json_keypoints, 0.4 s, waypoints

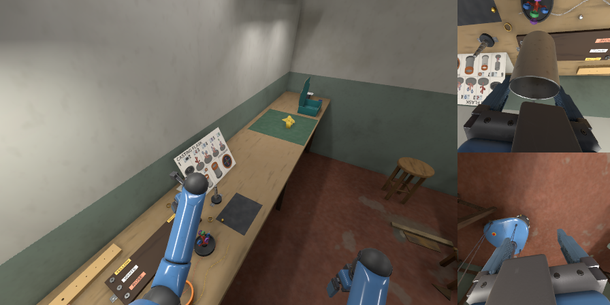R 369 -402 121, 0 0 -100, 0 -100 0, 94. L 617 187 282, 36 34 -87, -68 73 0, 89. Base. Camera 119 2 911, 80 1 -60, 2 -100 0
{"right": {"points": [369.1, -402.2, 241.2, 368.8, -345.3, 121.1, 368.9, -459.3, 121.2]}, "left": {"points": [573.7, 146.3, 386.3, 580.1, 227.2, 282.5, 654.3, 147.7, 282.0]}, "base": [0.0, 0.0, 0.000]}

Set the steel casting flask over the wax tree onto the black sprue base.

{"right": {"points": [368.3, -402.4, 241.3, 368.2, -345.4, 121.3, 368.3, -459.4, 121.4]}, "left": {"points": [549.1, 91.1, 366.7, 559.3, 168.4, 262.9, 626.6, 96.1, 262.7]}, "base": [0.1, 0.1, 0.000]}
